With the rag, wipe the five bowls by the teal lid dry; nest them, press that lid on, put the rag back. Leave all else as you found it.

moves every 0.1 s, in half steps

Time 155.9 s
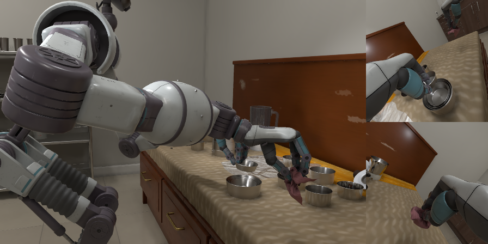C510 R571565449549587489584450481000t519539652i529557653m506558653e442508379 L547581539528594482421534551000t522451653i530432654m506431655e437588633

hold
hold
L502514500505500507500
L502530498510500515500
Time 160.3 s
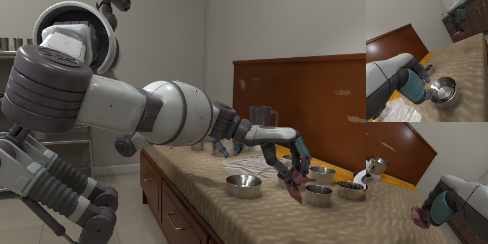C510 R571565449549587489584450481000t519539652i529557653m506558653e442507379 L543576549533593482419537545025t521464653i530419654m505419654e429589639

L464502604500480498500t500511500i500490500m500489500
L464502606500478498500
L464502608502478500500
L464504608502478500500m500499500
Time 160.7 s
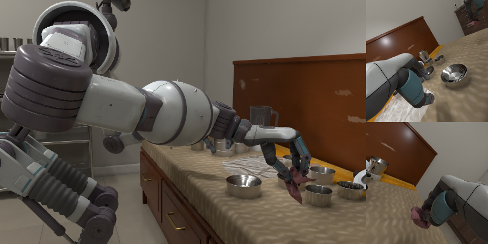C510 R571565449549587489584450481000t519539652i529557653m506558653e442507379 L535576572536592487413538532045t521475653i530410654m506409654e411587650

L464504608502478500500
L462504608502478500500
L464502608502478500500
L464504608502476500500e418468540
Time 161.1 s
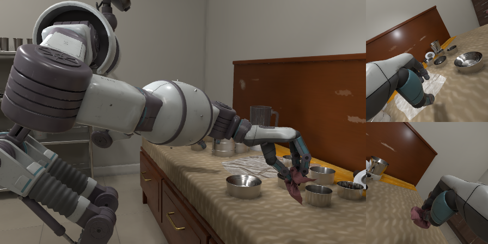C510 R571565449549587489584450481000t519539652i529557653m506558653e442507379 L527577595537592492409538518046t521475653i530409654m506409654e393582660

L464504608502476500500e417468534
L464504608502478500500
L464504608502478500500
L464502608502476500500
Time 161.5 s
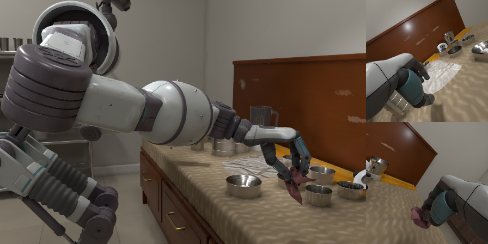C510 R571565449549587489584450481000t519539652i529557653m506558653e442507379 L520577618538592499408538504046t521475653i530409654m506409654e376574667

L464504610502476500500
L464504608502478498500
L464504608502478498500
L464504610502476500500
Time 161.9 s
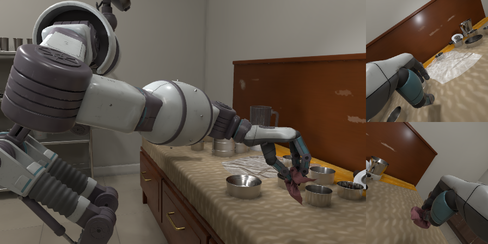C510 R571565449549587489584450481000t519539652i529557653m506558653e442507379 L513578638539592504408539491046t521475653i530409654m506409654e360567668

L464504610502476500500
L464504610502476500500
L464506610502476500500
L464506610502478500500e459482491
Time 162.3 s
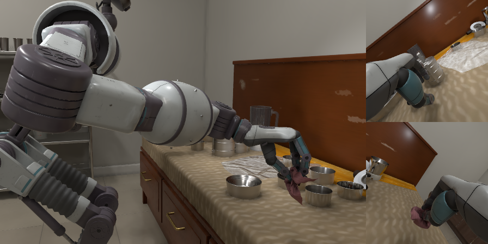C510 R571565449549587489584450481000t519539652i529557653m506558653e442507379 L504578664537592511412539474046t521475653i530409654m506409654e349563666

L464504608502478500500e465484491
L464504608500476500500e471488488
L466504608500476500500
L464504610502478500500
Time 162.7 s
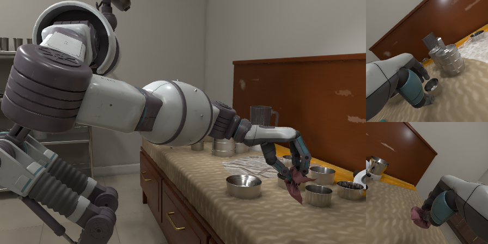C510 R571565449549587489584450481000t519539652i529557653m506558653e442507379 L497579688535592517417539460046t521475653i530409654m506409654e342559665

L464504610502478500500
L464504608502476500500
L466504608502476500500
L466504608502476500500
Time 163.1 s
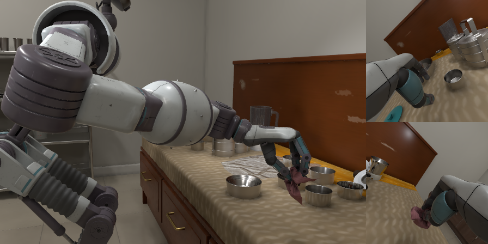C510 R571565449549587489584450481000t519539652i529557653m506558653e442507379 L489579711532592523424539448046t521475653i530409654m506409654e340558664

L464504608502478498500e502502500
L464502608502478498500e503500504
L464502608502478500500e511502507
L466502607502476500500e517506508
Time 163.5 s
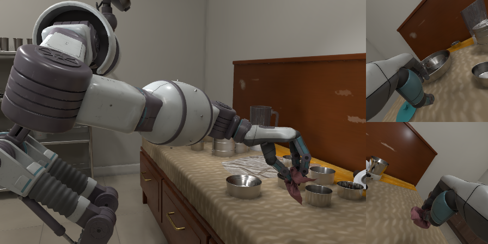C510 R571565449549587489584450481000t519539652i529557653m506558653e442507379 L481580734529592528434540437046t521475653i530409654m506409654e340558665

L466504607502476500500e519506509
L466502608502478500500e523506511
L466502608500478500500e526506516
L466504608500478500500e530506518
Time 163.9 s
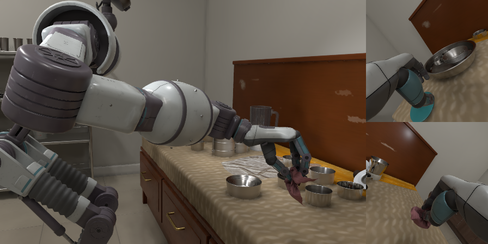C510 R571565449549587489584450481000t519539652i529557653m506558653e442508379 L474580758524592532445540427046t521475653i530409654m506409654e345558668

L468504605502478500500e532504520
L469502599502478500500e532502520
L474502579502482500500
L483502556502488500500
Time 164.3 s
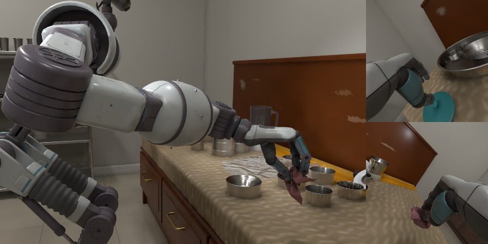C510 R571565449549587489584450481000t519539652i529557653m506558653e442507379 L467581778520592535456540419046t521475653i530409654m506409654e351558673

L492502529502494500500
hold
hold
hold
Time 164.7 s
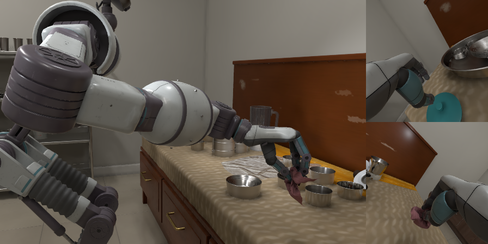C510 R571565449549587489584450481000t519539652i529557653m506558653e442508379 L466581782519591536458540419046t521475653i530409654m506409654e352558673

hold
hold
L498500500
hold
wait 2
